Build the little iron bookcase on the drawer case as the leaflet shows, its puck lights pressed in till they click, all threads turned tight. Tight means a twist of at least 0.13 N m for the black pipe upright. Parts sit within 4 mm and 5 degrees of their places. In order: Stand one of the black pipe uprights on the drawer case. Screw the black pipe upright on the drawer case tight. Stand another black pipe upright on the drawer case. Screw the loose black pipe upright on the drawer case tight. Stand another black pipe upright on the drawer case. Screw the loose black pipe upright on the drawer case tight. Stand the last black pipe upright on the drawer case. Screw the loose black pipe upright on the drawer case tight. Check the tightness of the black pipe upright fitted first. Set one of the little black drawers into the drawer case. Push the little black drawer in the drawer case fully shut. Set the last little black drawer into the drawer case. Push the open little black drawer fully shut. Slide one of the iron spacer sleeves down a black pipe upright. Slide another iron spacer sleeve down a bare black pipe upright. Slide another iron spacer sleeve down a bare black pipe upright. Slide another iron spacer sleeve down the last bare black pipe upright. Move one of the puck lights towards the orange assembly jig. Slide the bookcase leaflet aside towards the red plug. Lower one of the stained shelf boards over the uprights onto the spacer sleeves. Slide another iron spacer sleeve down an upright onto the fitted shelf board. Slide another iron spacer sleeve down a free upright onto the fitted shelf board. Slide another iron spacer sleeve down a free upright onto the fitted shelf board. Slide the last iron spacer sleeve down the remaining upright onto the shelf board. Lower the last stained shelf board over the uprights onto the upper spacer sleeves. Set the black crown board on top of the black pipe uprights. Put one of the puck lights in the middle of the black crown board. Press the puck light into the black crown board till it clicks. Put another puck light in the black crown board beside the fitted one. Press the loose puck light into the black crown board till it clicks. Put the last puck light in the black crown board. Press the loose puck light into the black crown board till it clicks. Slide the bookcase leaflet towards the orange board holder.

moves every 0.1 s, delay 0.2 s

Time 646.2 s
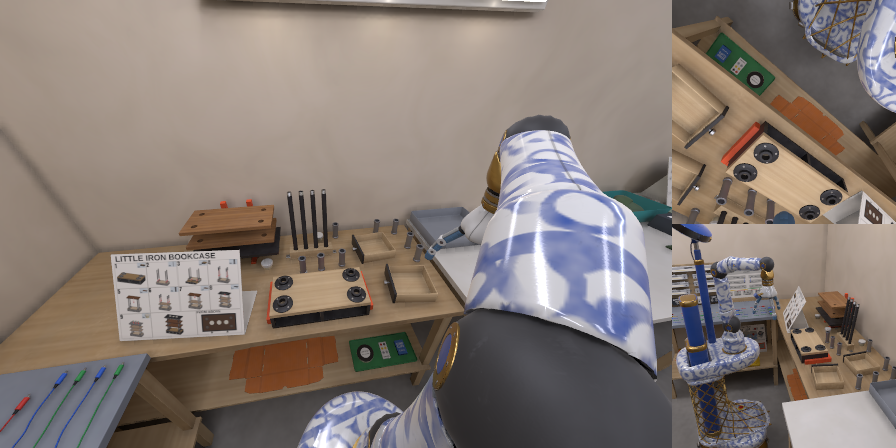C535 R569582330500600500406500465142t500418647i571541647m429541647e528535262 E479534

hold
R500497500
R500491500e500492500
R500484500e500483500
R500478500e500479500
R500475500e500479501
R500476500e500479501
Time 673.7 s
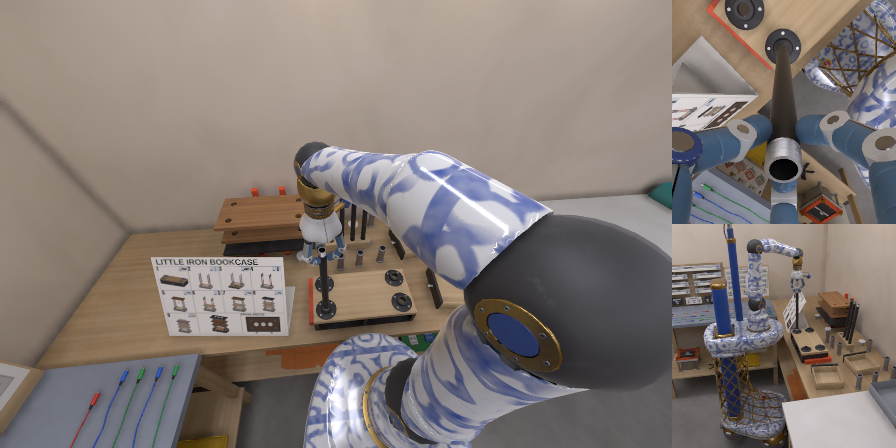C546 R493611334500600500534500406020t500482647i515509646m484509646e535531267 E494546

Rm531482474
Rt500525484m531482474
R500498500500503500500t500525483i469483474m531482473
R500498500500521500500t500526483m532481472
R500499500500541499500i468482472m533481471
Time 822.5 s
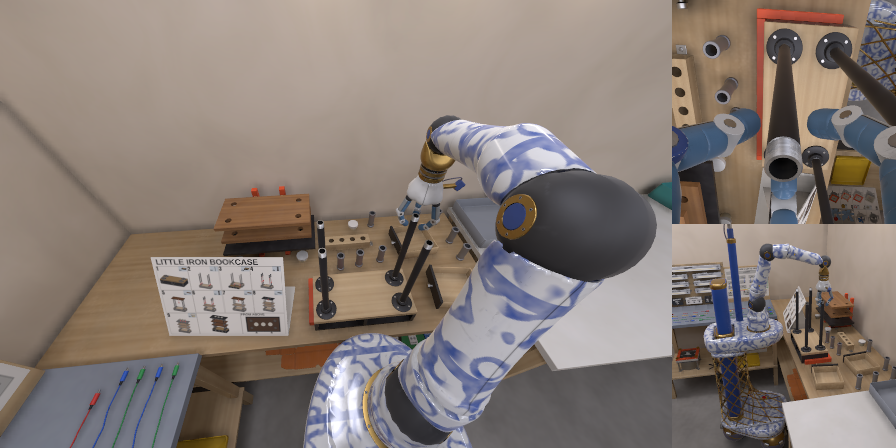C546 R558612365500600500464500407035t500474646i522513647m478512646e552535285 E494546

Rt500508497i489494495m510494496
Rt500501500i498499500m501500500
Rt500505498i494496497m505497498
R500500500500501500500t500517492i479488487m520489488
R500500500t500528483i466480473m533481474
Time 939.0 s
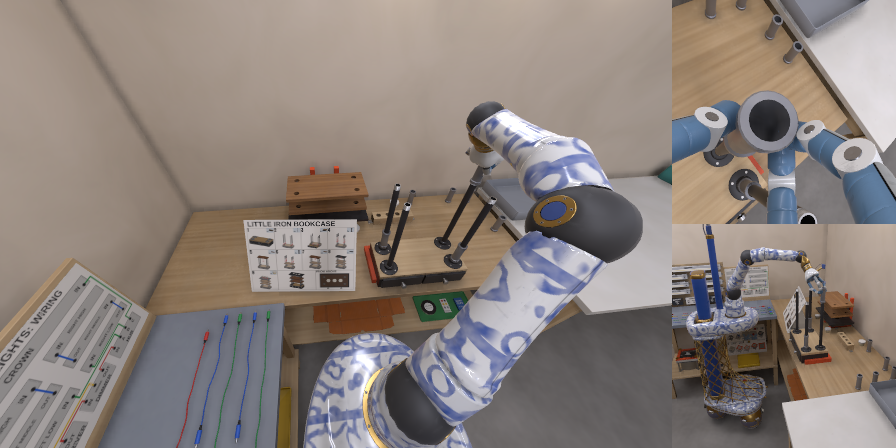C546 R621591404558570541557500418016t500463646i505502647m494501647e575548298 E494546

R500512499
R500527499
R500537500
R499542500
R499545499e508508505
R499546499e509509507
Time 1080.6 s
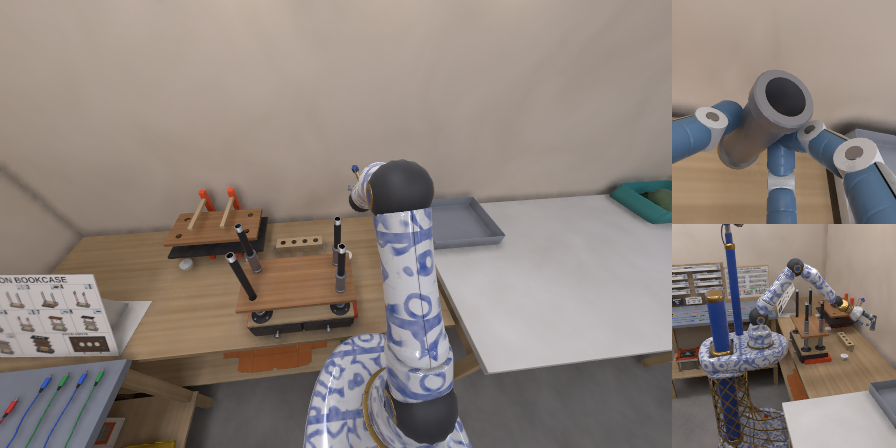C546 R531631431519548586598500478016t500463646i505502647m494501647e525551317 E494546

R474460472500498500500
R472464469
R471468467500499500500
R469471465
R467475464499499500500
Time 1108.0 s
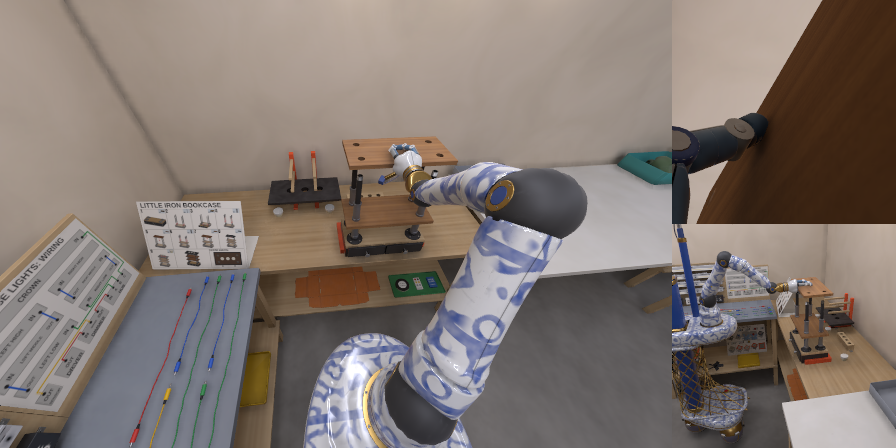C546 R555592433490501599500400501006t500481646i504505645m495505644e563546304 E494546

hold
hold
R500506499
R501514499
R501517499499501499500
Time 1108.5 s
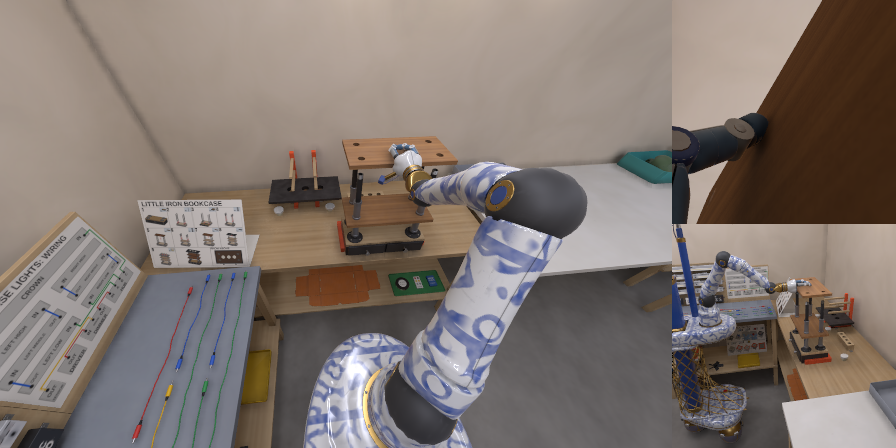C546 R555592433490501599500400501006t500481646i504505645m495505644e563546304 E494546

R501516499
R501512499
R501508499
R500504499
R500503499
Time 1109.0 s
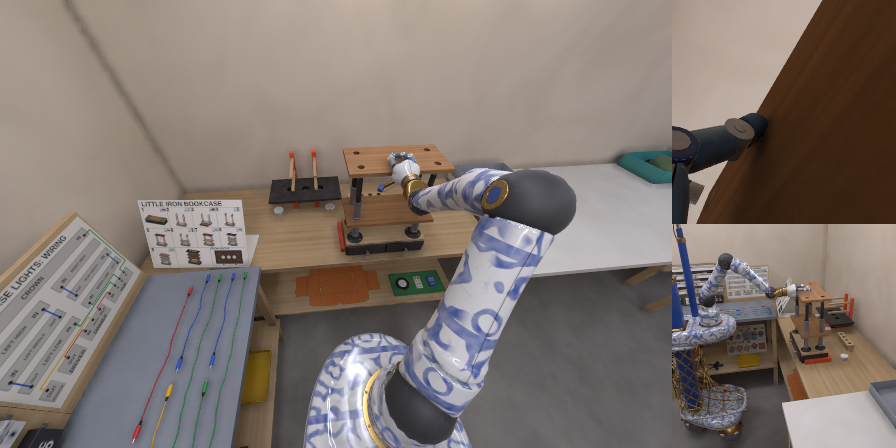C546 R556601433491502600500400502006t500481646i504505645m495505644e565549307 E494546

R500504500
R500504500
R500505499
R500505499
hold
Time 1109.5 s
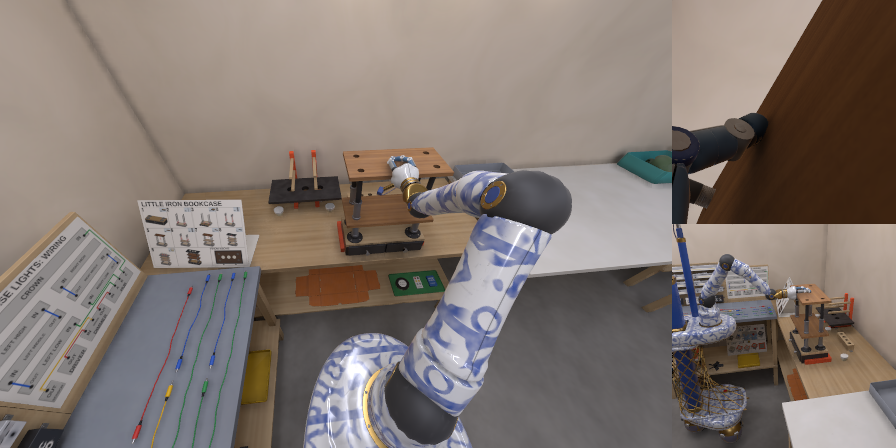C546 R556604433491502600500400502006t500481646i504505645m495505644e565550308 E494546

hold
R499499499
hold
hold
hold
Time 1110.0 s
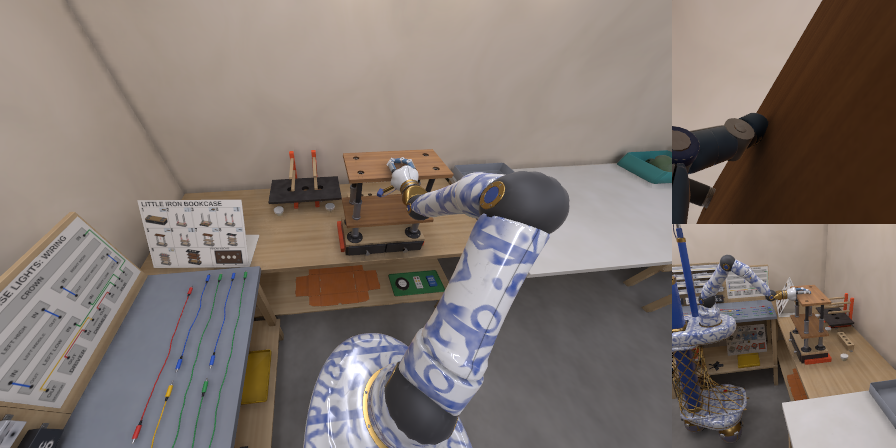C546 R556606433491502600500400502006t500481646i504505645m495505644e566551309 E494546

R500510500
R500522500
R500530500
R500532499
R500533499
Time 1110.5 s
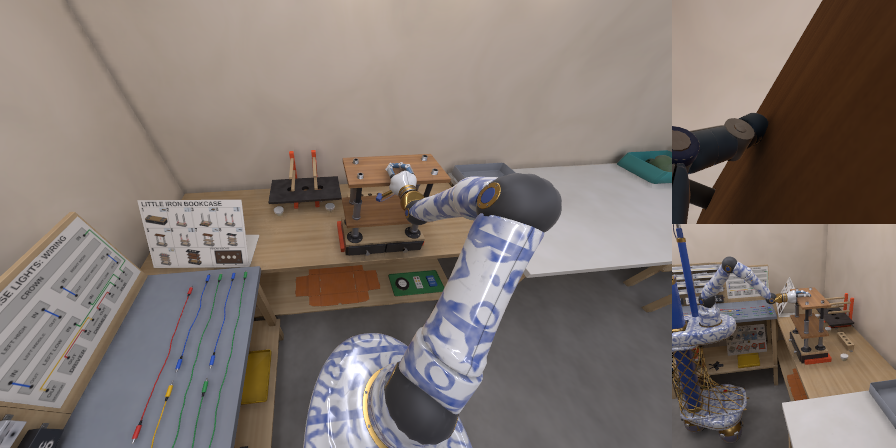C546 R556612433491502600500400502006t500481646i504505645m495505644e567553312 E494546

R500533499
R500529499
R500524500
R500518500
R500512499
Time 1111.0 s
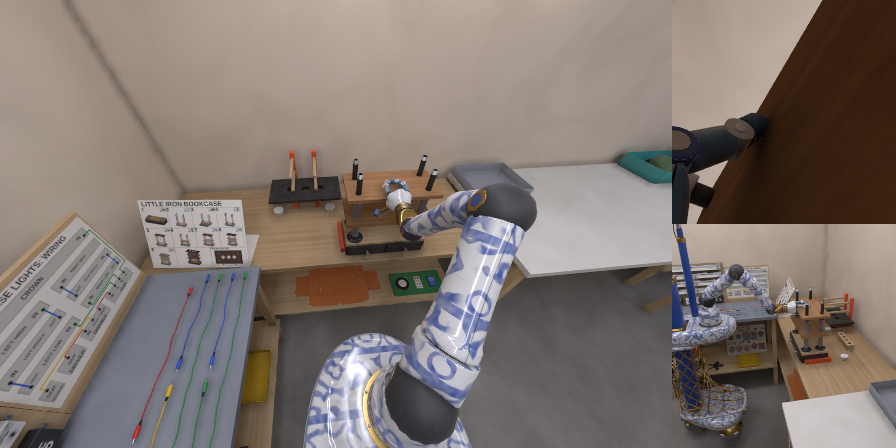C546 R556630433491502600499400502006t500481646i504505645m495505644e571563321 E494546

R500505499
hold
hold
R500501499500500500500t500518491i480487484m519488485
R500499498t500499500i499500500m501500500
Ri501500500m499500500
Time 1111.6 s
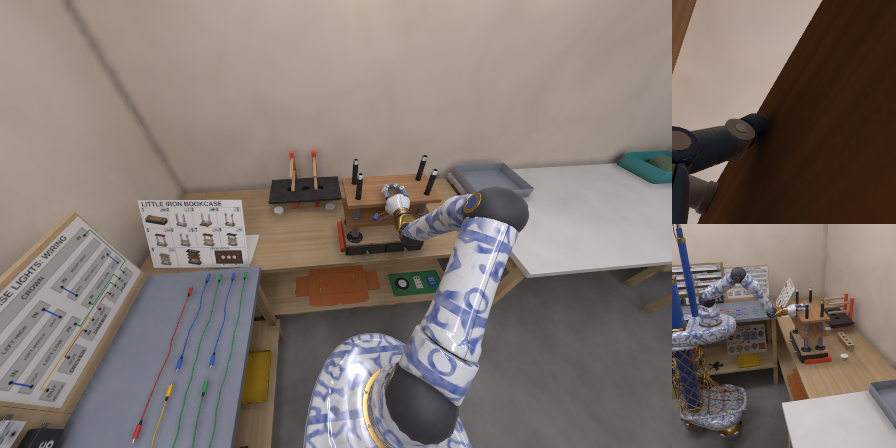C546 R556634433491502600499400502006t500481646i504505645m495506644e572568324 E494546

Rt500499500i501500500m499500500
Rt500499499i501500499m499500499
Rt500499499i501501499m499501499
Rt500492500i511505500m489506501
R500500499t500486500i520509500m483508501
R501500492i520509501m482508502
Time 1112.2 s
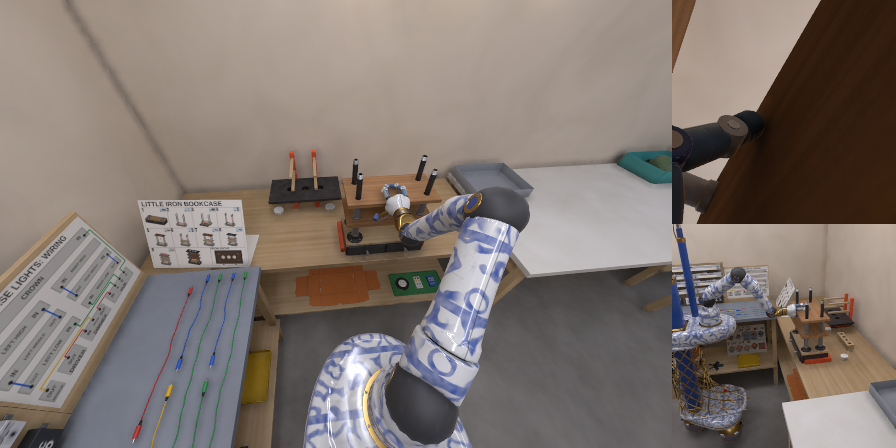C546 R556634432491502600499400501014t500477646i507507646m492507645e572567323 E494546

R502499482t500494500e506495492
R503499470t500500501
R504499461t500503500i502501500m497501500
R504500457
R503499457
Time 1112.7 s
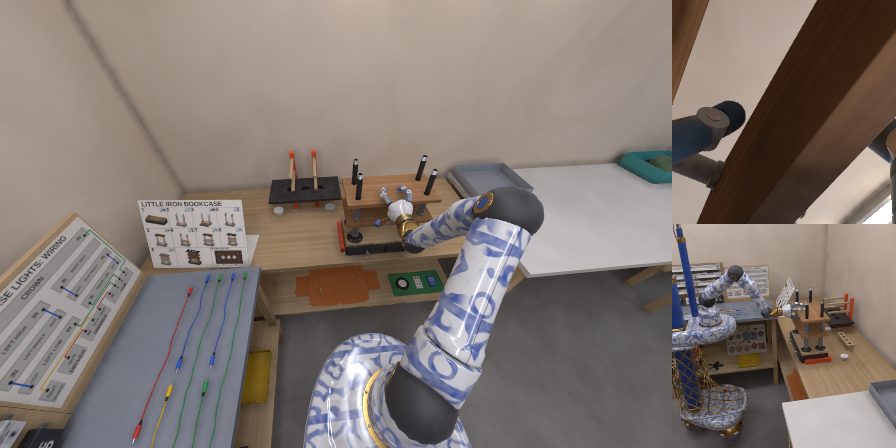C546 R557634422491502600499400502051t500465647i528517647m473516647e574564320 E494546

R495495460
R484490464
R469483477
R458477490
R452475497
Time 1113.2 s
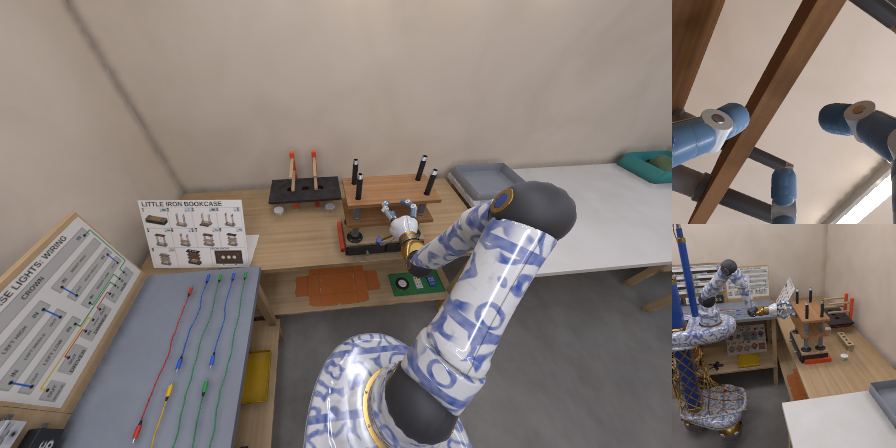C546 R553631401491502600499400502050t500467646i528517646m472516647e573556311 E494546

R451475498
R451476498
R451478498e474488492
R449484499
R449492500
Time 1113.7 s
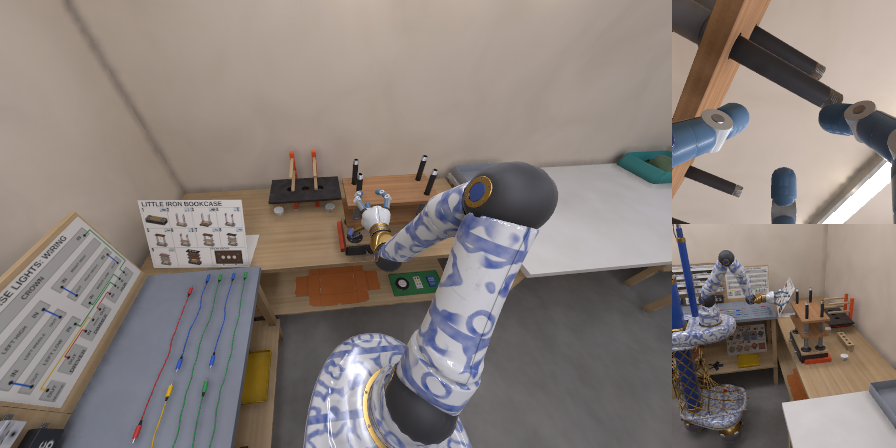C546 R527618399491501600500400501050t500467646i528517646m472516647e557546307 E494546

R449503503
R451515505
R456526506
R462533507e485535542
R474529506500499500500
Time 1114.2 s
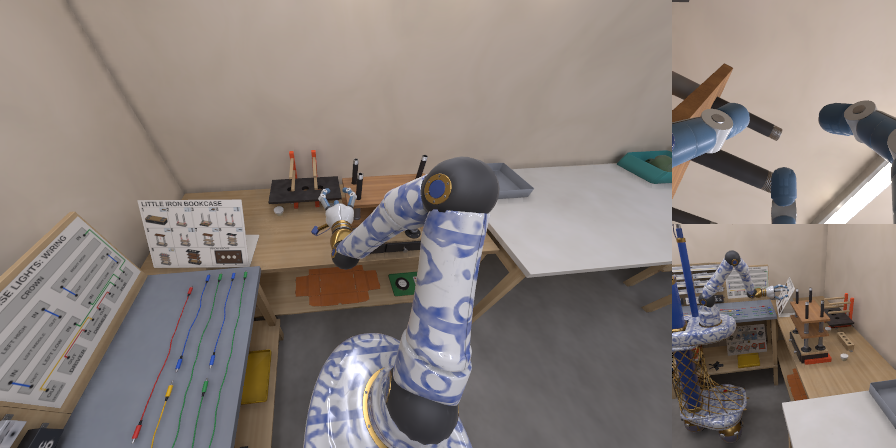C546 R499619401491501600500400501050t500467646i528517646m472516647e545548314 E494546

R484522504
R493511501
R498504500
hold
hold
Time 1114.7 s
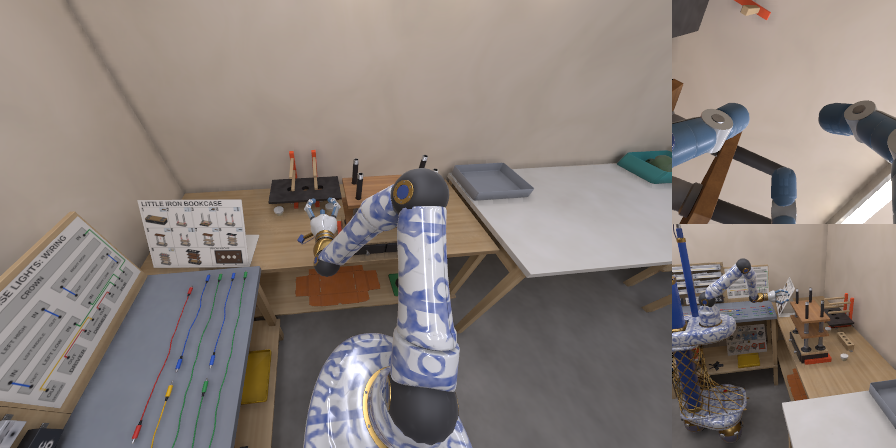C546 R489631403490501600500400501050t500467646i528517646m472516647e539562329 E494546

hold
B504504500
B512510500
B520517500
B527524500
B533528500
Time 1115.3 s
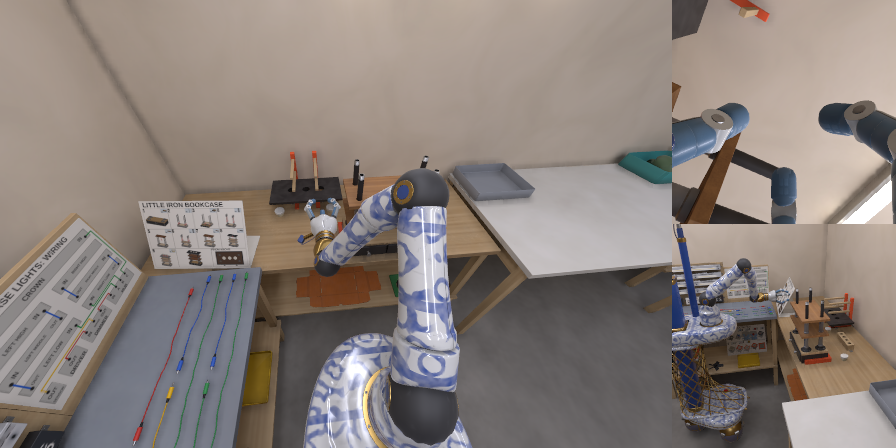C546 R489630403490501599500400501050t500467646i528517646m472516647e538562330 E494546

B537532500
B539534500
B540534500
B538532501
B535530500
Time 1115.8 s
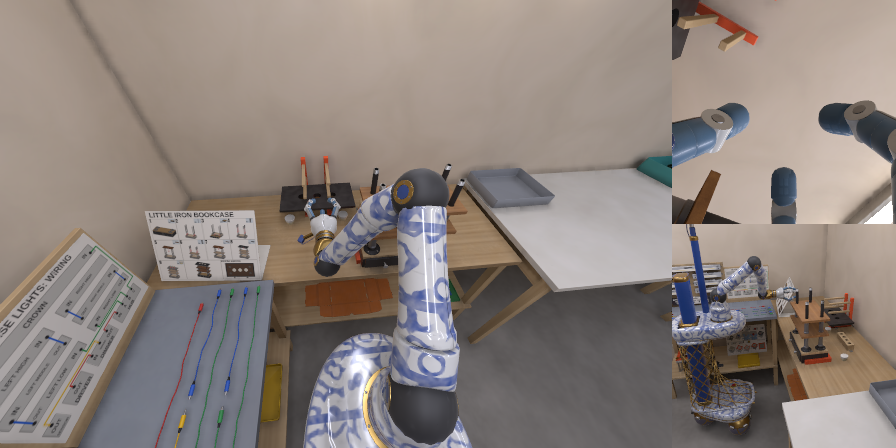C546 R489631403490501599500400501050t500467646i528517646m472516647e539562329 E494546

B529525500
B522519500
B514512500
B506505500
hold
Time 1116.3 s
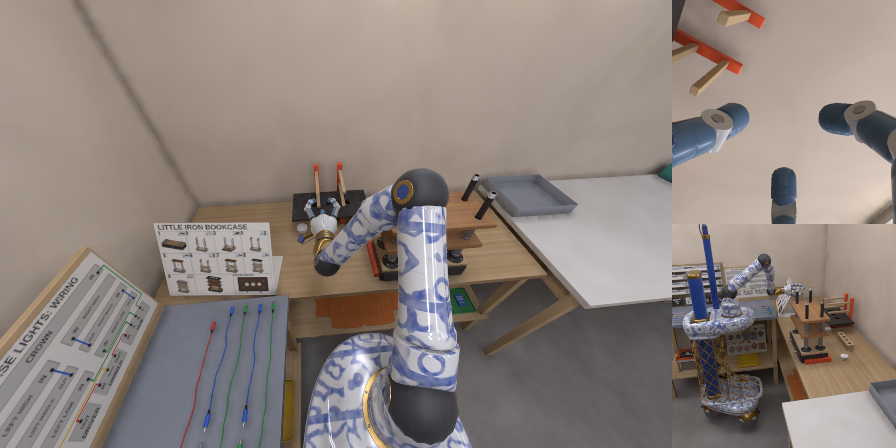C546 R489631403490502599500400502050t500467646i528517646m472516647e539562329 E494546

hold
hold
hold
hold
R501506505
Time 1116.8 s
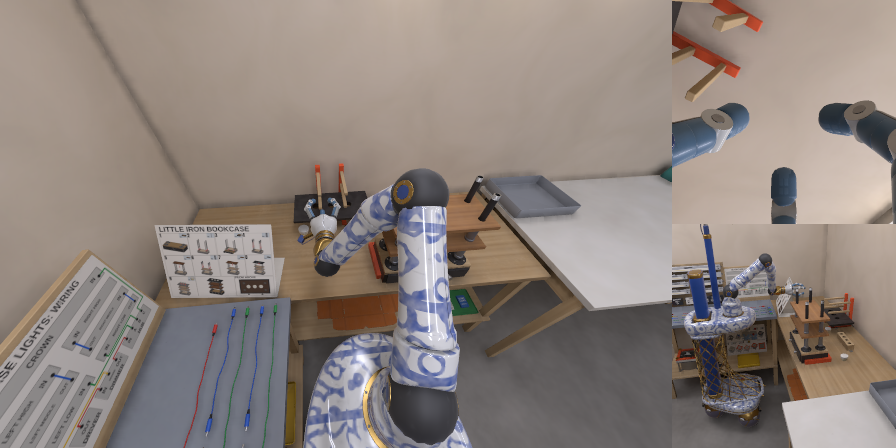C546 R489631403490501599500400501050t500467646i528517646m472516647e539562329 E494546

R501515511
R503525516
R506533520
R508537521
R508538521
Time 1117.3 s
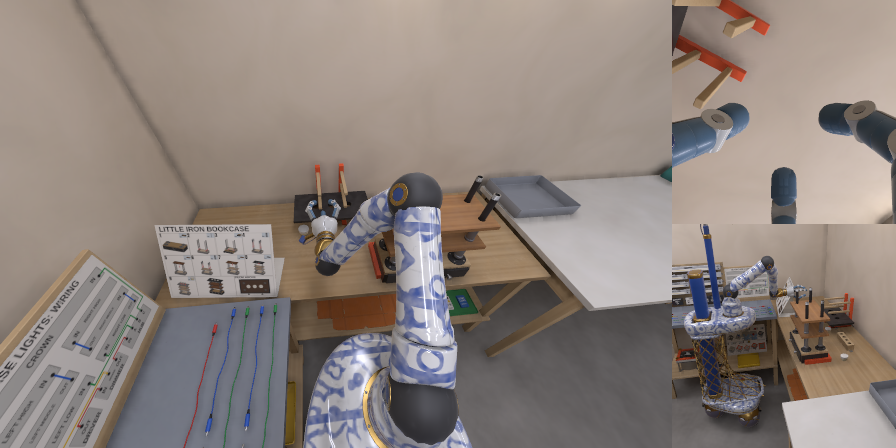C546 R490637407490501599500400501050t500467646i528517646m472516647e538568334 E494546

R507537521e502534516
R507537522e503535515
R508537522e502535513
R508537521
R508538521
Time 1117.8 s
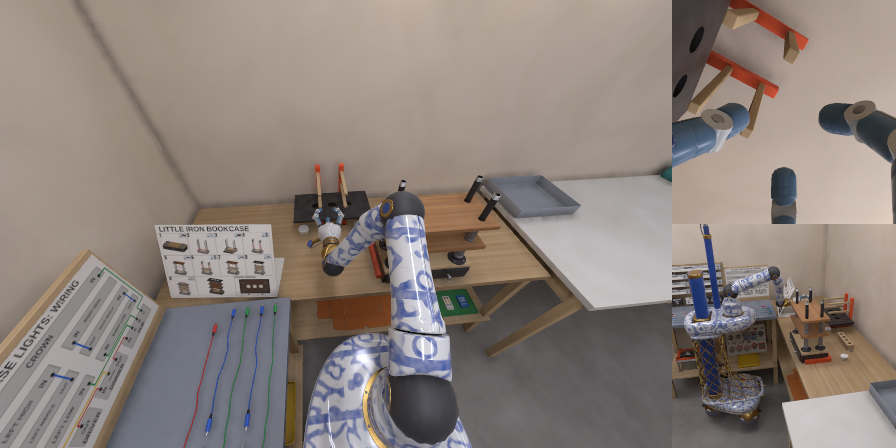C546 R494657419490501600500400501050t500467646i528517646m472516647e539586343 E494546

R508538521
R508536521
R508535520
R506528516
R504519511
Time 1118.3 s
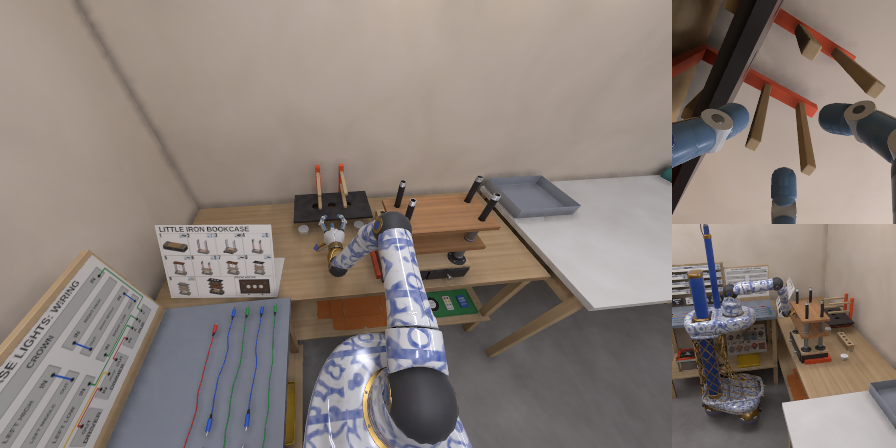C546 R498678431490501599500400501050t500467646i528517646m472516647e537606348 E494546

R502509505
hold
hold
hold
R500500500
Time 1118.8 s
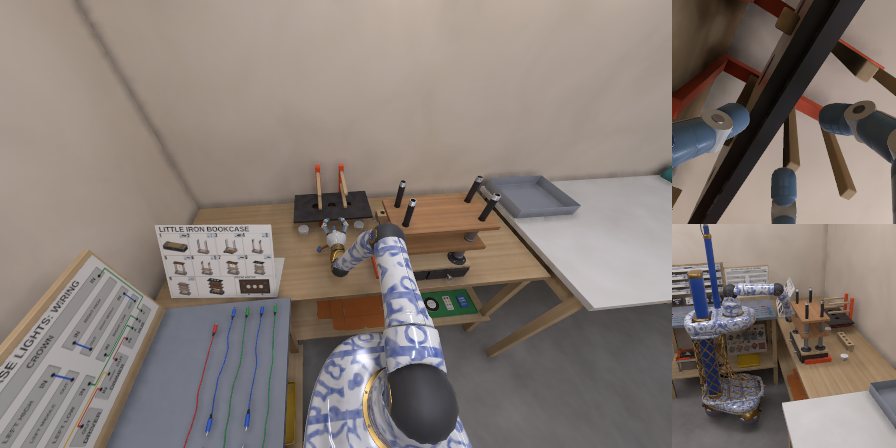C546 R499687436490501599500400501050t500467646i528517646m472516647e536615348 E494546

hold
hold
R500500501
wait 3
R500501505
R499501511500501500500
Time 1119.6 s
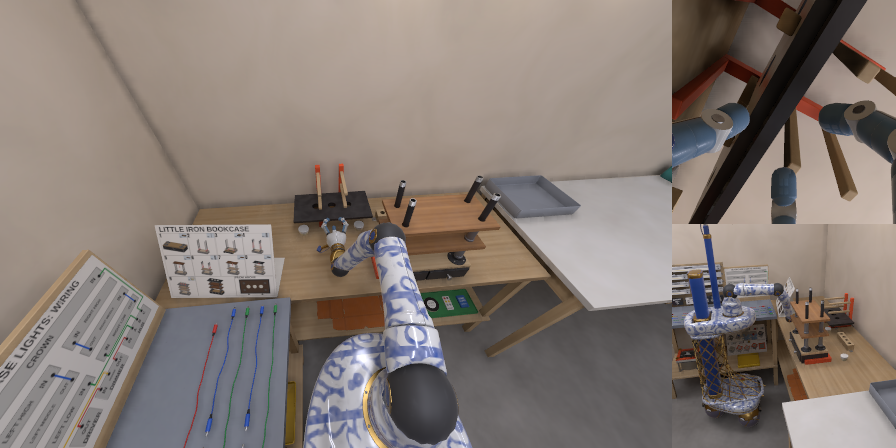C546 R499687437490501599500400501050t500467646i528517646m472516647e536615348 E494546

R498502518
R497502524
R497502530499500500500
R497502533
R497502534
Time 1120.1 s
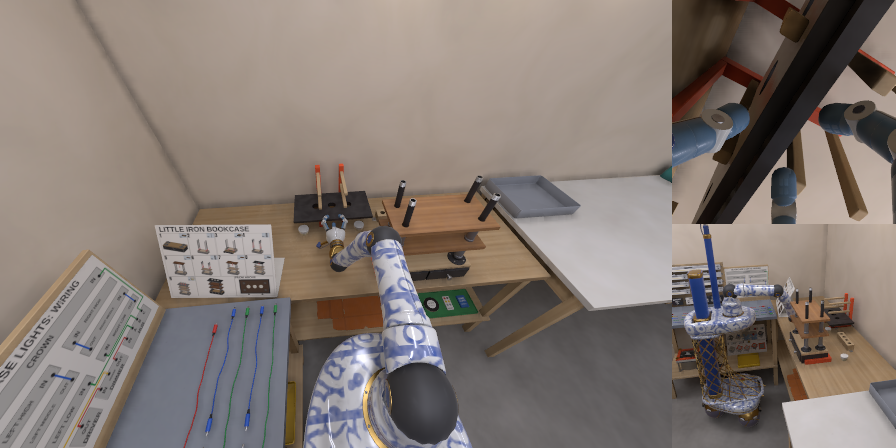C546 R499688444491501600500400501050t500467646i528517646m472516647e534619348 E494546

R497501534
R498500528
R499500519
R500500511
R499500506
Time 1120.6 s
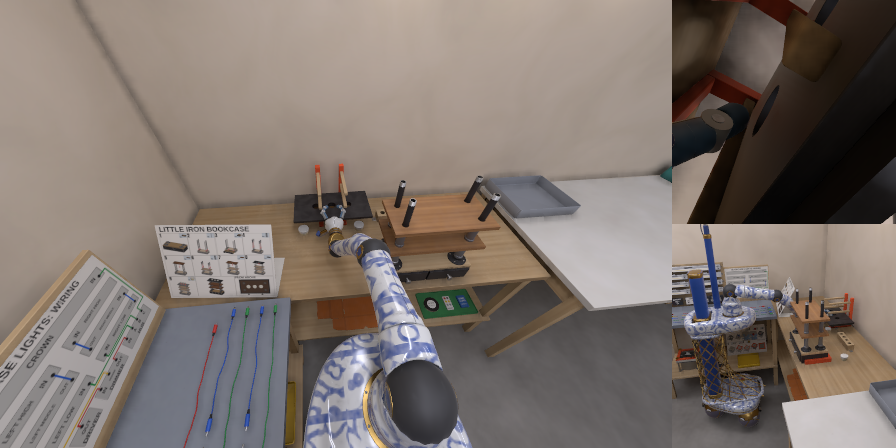C546 R497688462491502600500400502050t500467646i528517646m472516647e528631347 E494546

R499500503
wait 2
Rt500502500i498498500m502499500
Rt500504500i496497500m504498500
Rt500504500m504498500
Rt500504500i496498500m504498500
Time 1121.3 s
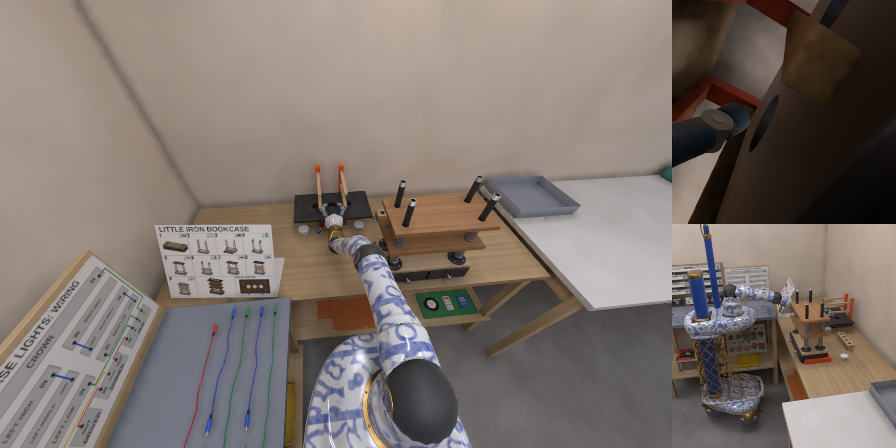C546 R497688465491502600500400502049t500467646i528517646m472516647e526635346 E494546

Rt500504500i496498500m504497500
Rt500504500i501500500m504497500
Rt500504500i501500500m505497500
Rt500504501m505497500
Rt500504500m505496499
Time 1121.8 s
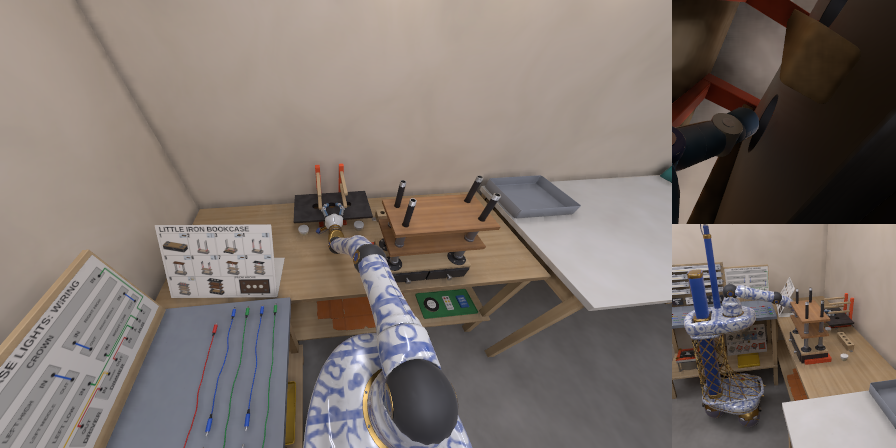C546 R497688465491502600500400502038t500474646i524514647m477514647e526634346 E494546

Rt500505500m506495499
Rt500506500
Rt500505500m505495499
Rt500505500m505494499
Rt500500499m504494500
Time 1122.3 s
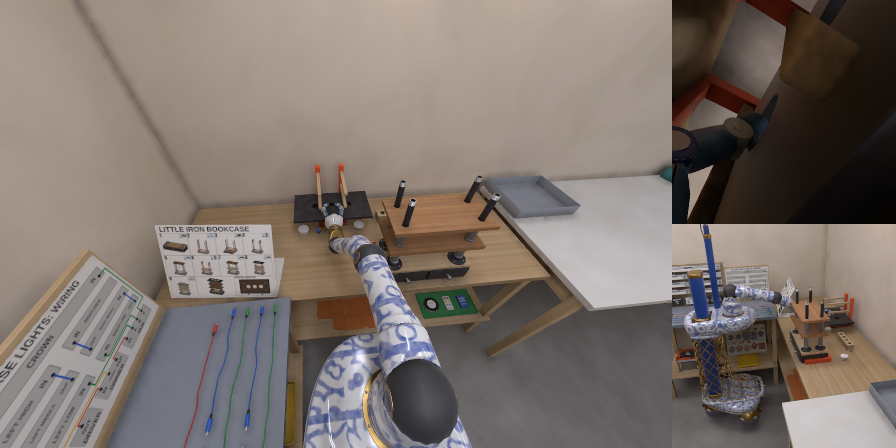C546 R497688465491502600500400502031t500481647i525515647m482513648e526634346 E494546

Rm504495500
Rm505494499
Rm505494499
Rm505494499
Rt500499500m504494499
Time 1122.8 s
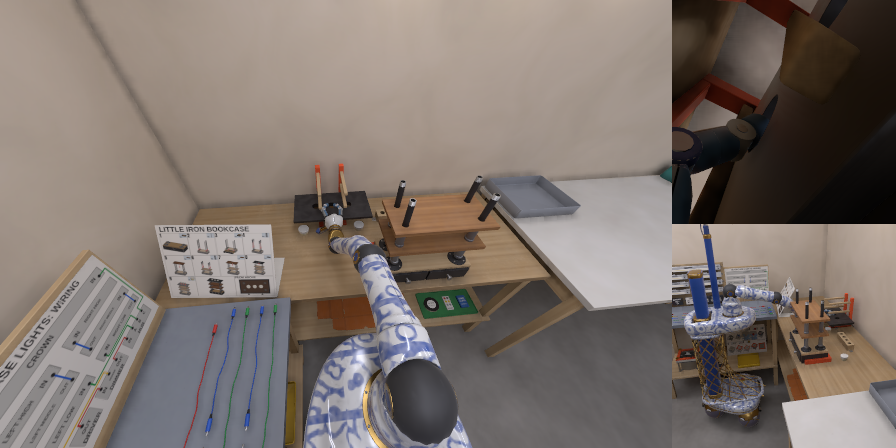C546 R497688465491502600500400502025t500482646i525515647m489510648e526634346 E494546

Rm504494499
Rt500506498i491495497m508493495
Rt500519490i475485487m522484481
Rt500529482i464479475m533478466
Rt500530479i469480474m531478464
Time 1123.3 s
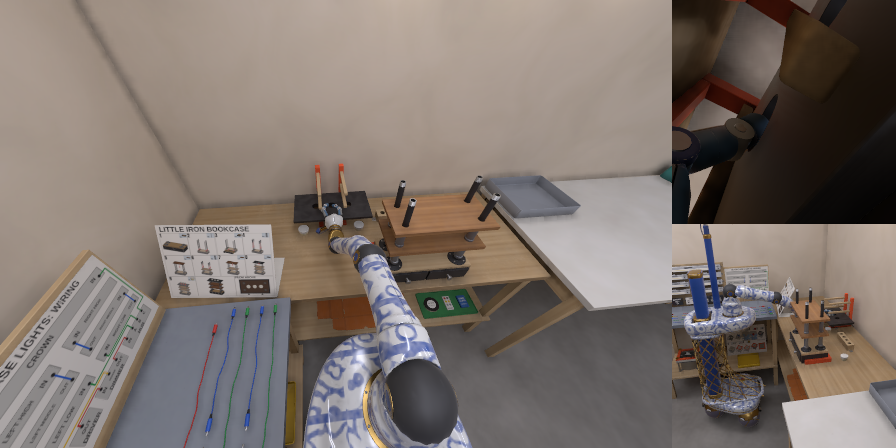C546 R497688466491502600500400502020t500482646i523514646m495506647e526634346 E494546

Rt500529481i475484480m530478467
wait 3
R500500499500500501500
hold
hold
R500497498501500500500
R500494495502500501500
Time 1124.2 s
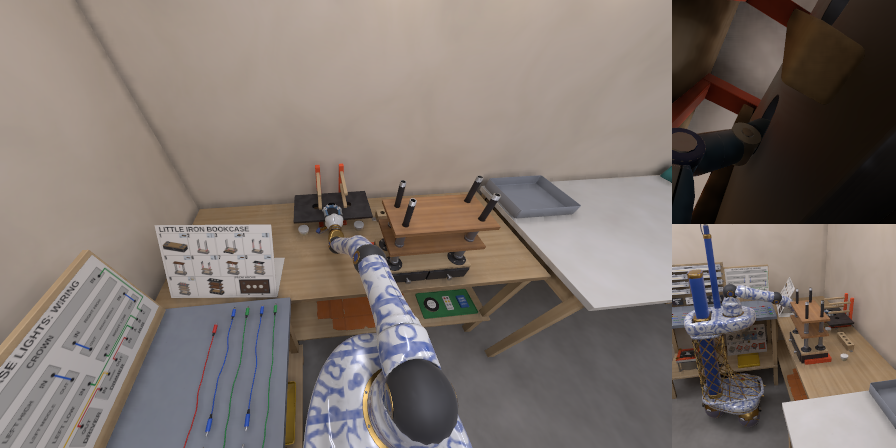C546 R497688466491502600500400502003t500486644i509506640m500504643e526635346 E494546

R500490486503500501500
R500488476503500500500e513474506
R500489469i476487480e514471505
R500490465t500530480m530482468e512473504
R499491463501501501500
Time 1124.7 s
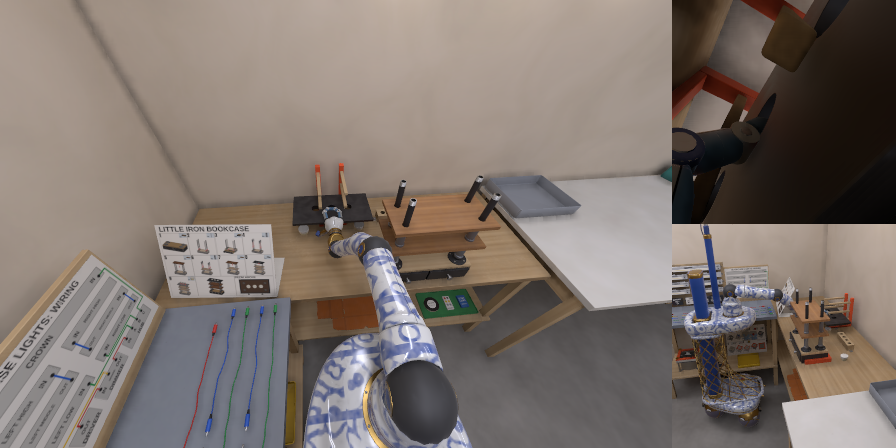C546 R497686457491499600500400499002t500485645i509504640m500502642e529628347 E494546

R499492462
R499492461501500500500
R500491458
R500490458501501500500
R499487459
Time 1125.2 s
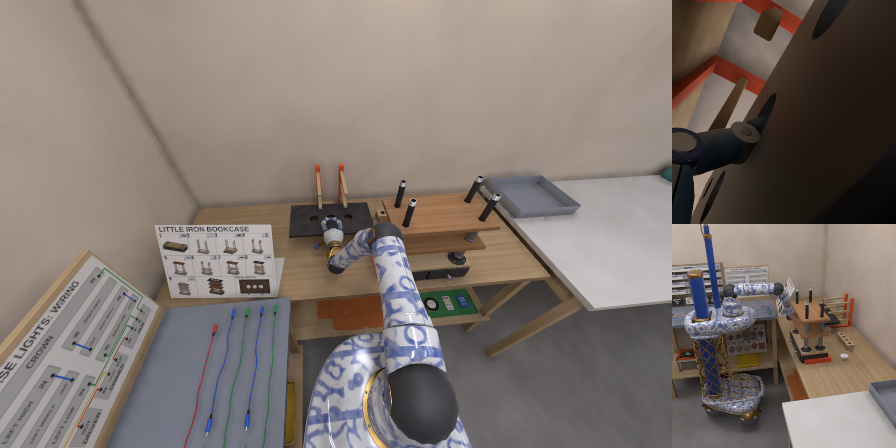C546 R497683436491500600500400500002t500485645i509505640m500502643e535614348 E494546

R498477463501501500500e506479498
R497465469
R496453480501500500500
R494446491
R495442496
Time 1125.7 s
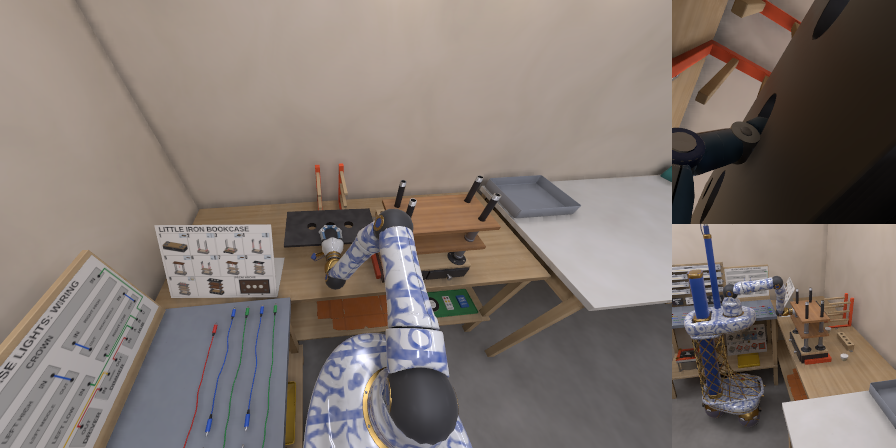C546 R496672416492502600500400502002t500485645i509505640m500502643e538602347 E494546

R495441496
R494442496e505457480
R494441496
R497441496
R499442495
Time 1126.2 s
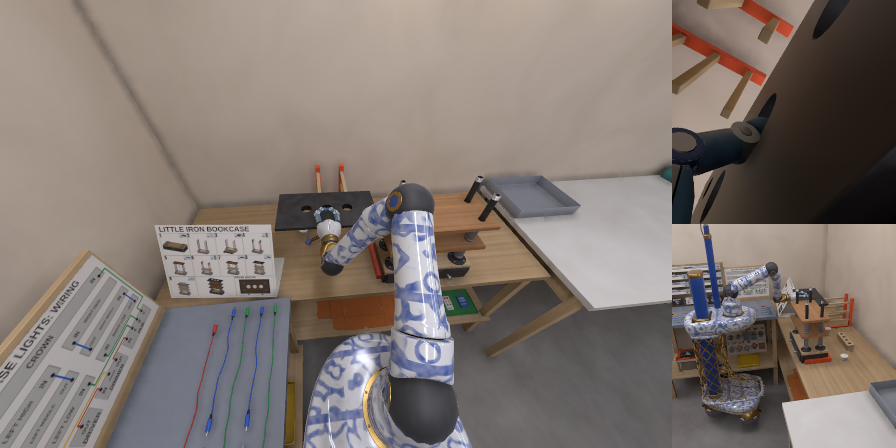C546 R493643413492501600500400501002t500485645i509505640m500502643e540576338 E494546

R503444494502500500500
R508445494
R516448493e509464457
R524450492
R533455491
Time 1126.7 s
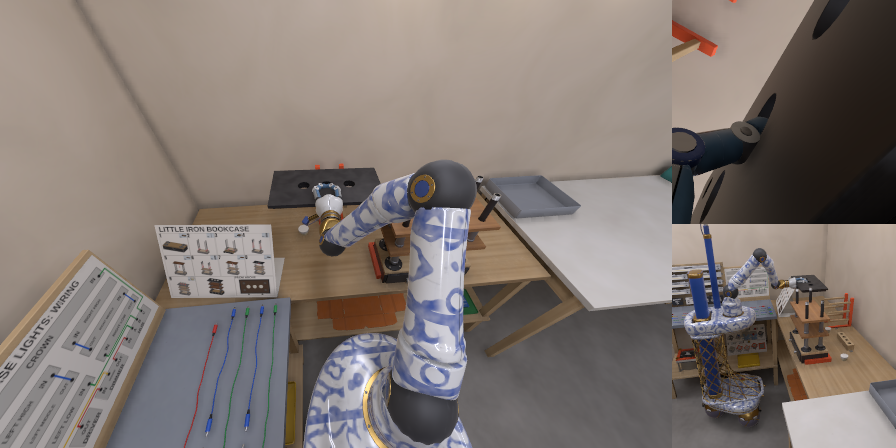C546 R495613410492500600500400500002t500485645i509505640m500502643e542553320 E494546

R538461491
R544467491
R548473492501500501500
R550479492
R551482492
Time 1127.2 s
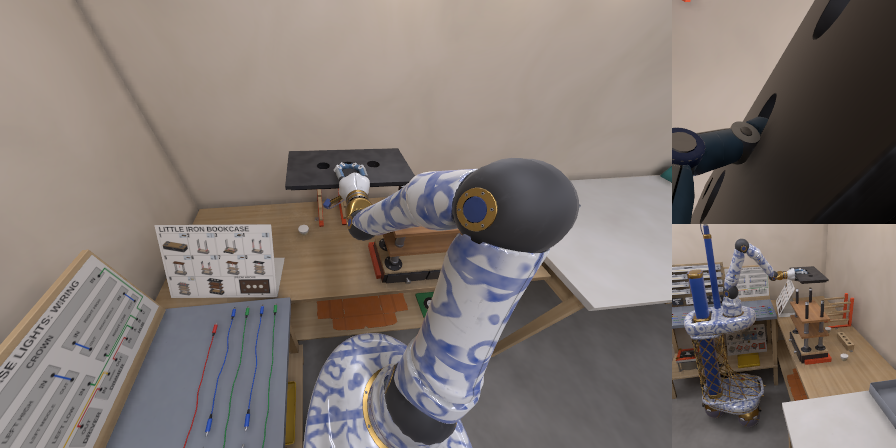C546 R515593405491500600500400500002t500485645i509505640m500502643e545536292 E494546

R552483491
R552484491
R553485492
R552485492m530483468
R552486492
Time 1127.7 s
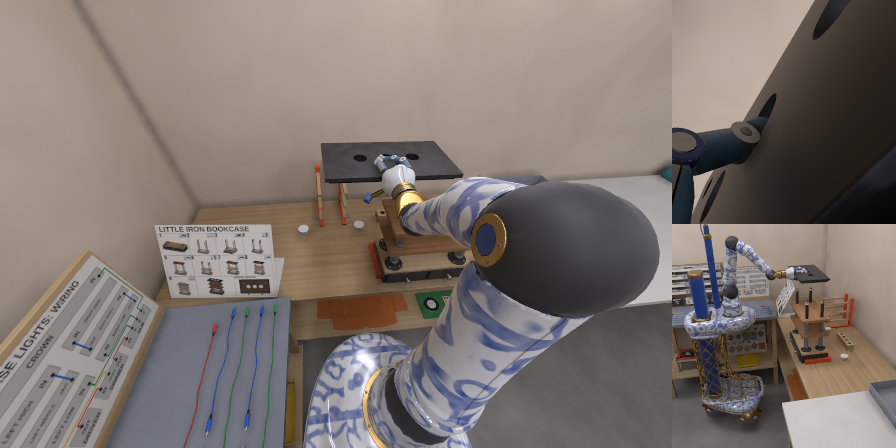C546 R543584400491500600500400500002t500485645i509505640m500502643e541532277 E494546

R552487492
R552492493501500500500
R547498493
R530500496
hold
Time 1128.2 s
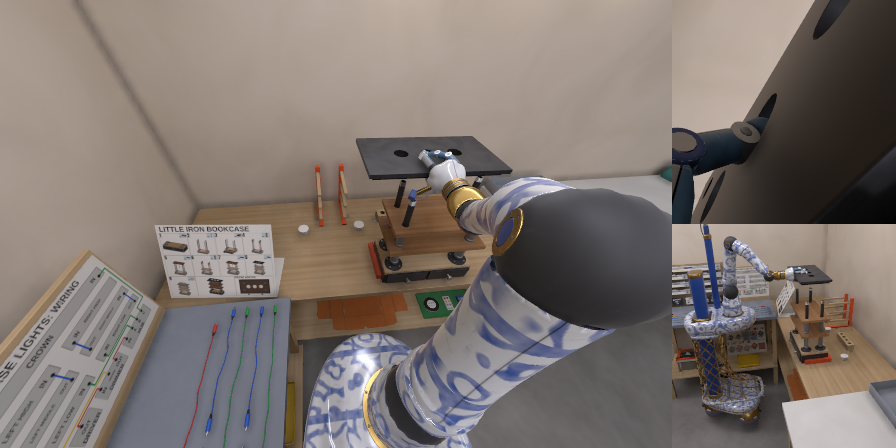C546 R571579396491500600500400500002t500485645i509505640m500502643e545532275 E494546

hold
hold
Rt500530479
R500498499501500500500
R508502499
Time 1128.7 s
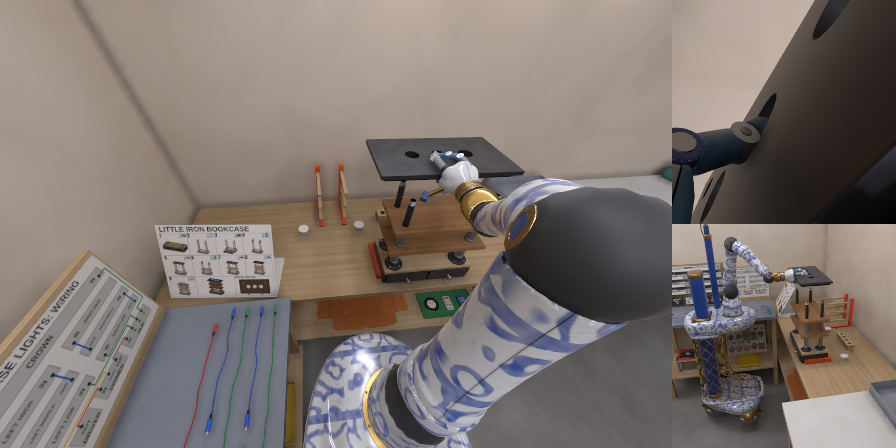C546 R576579395491499600500400499002t500485645i509505640m500502643e548533276 E494546

R525510497
R535517497501500501500e532509509
R533521497
R524519498501500500500
R515515499
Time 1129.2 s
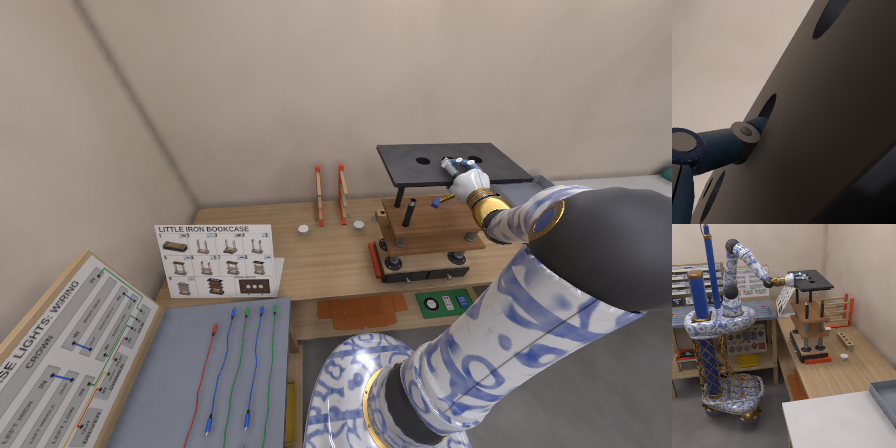C546 R587585395491498600501400498002t500485645i509505640m500502643e556535278 E494546

R509508500
R504502499
R500499499
hold
hold
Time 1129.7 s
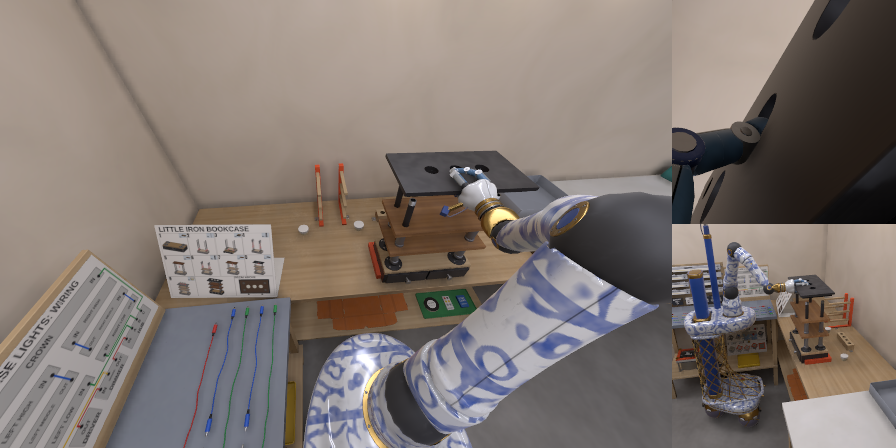C546 R593591394491498600500400498002t500485645i509505640m500502643e566538281 E494546

hold
R499498499501500500500
R499497499
hold
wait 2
R500506499500500499500
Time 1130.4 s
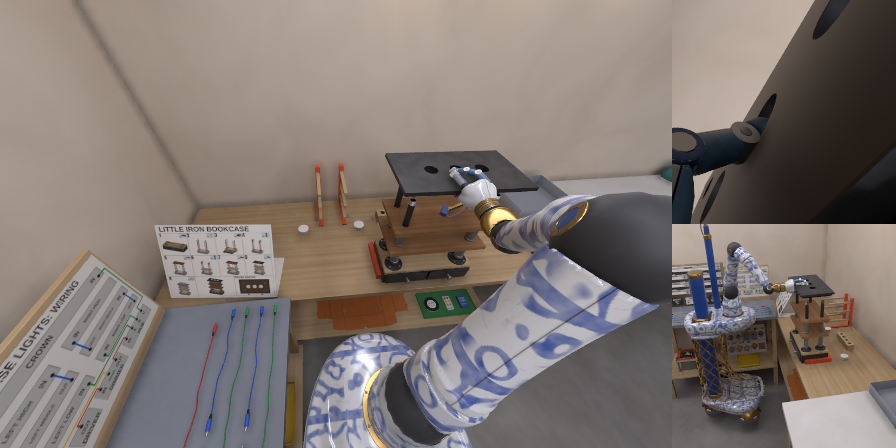C546 R593591394491498600500400498002t500485645i509505640m500502643e565538281 E494546

R501514499
R502518500499500499500
R501516500499500498500
R500512500
R500508500m531484468
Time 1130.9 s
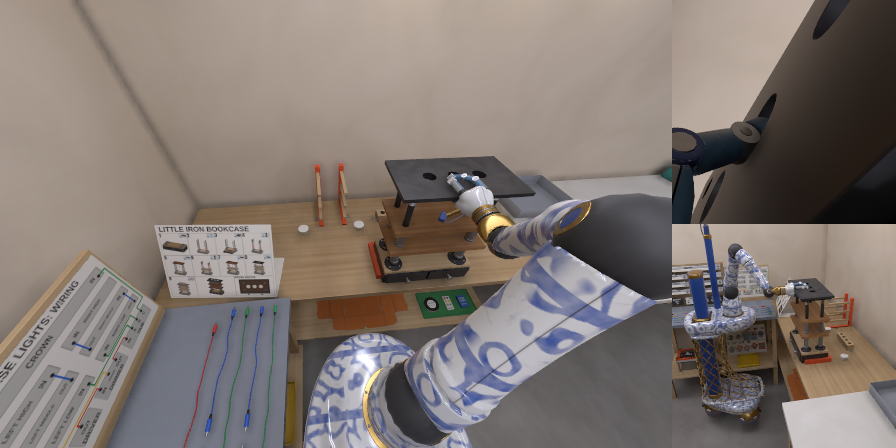C546 R594598394491499600498400499002t500485645i509505640m500502643e569540283 E494546

R500505500
R500502499
R499502499
R500504499
R500505500
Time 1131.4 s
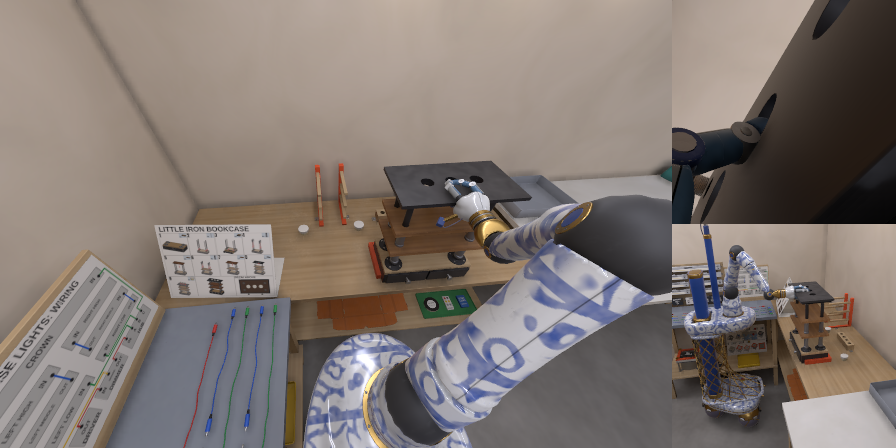C546 R594602394491499600498400499002t500485645i509505640m500502643e572542285 E494546

R500505499
R499502499
hold
hold
R500501500
